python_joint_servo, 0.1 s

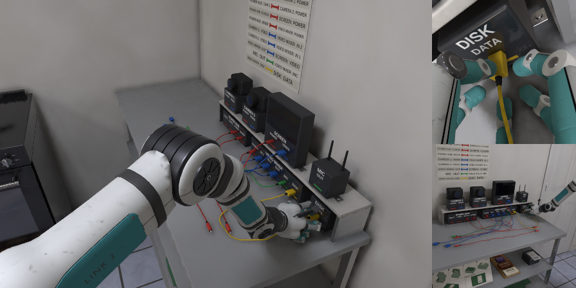R joints -28 71 77 -152 29 -15, 800 328 37, 84 19 -50, -50 -8 -86, 36, tips 0 -26 147, 27 -9 146, 15 21 146, -15 21 147, -27 -9 146. Torso joints 790. Base. Camera 267 -199 755, 34 78 -53, 92 -40 0
arm.servo_j([-0.487, 1.239, 1.337, -2.657, 0.515, -0.264])
arm.gripper.move(0.036)
arm.move_thumb(0.000, -0.026, 0.147)
arm.move_index(0.027, -0.009, 0.146)
arm.move_middle(0.015, 0.021, 0.146)
arm.move_ring(-0.015, 0.021, 0.147)
arm.move_little(-0.027, -0.009, 0.146)
torso.move(0.790)
base.move(0.000, 0.000, 0.000)

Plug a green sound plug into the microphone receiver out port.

arm.gripper.move(0.037)
arm.move_thumb(0.000, -0.027, 0.147)
arm.move_index(0.025, -0.008, 0.147)
arm.move_middle(0.016, 0.022, 0.146)
arm.move_ring(-0.016, 0.022, 0.147)
arm.move_little(-0.026, -0.008, 0.147)
